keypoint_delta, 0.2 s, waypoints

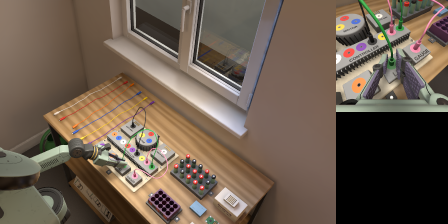R -170 1315 930, 78 61 14, 18 0 -98, 18. Base. Camera 2170, 3 71 70, 100 -4 0

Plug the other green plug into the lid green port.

R500500500499500504501500496 B500500500
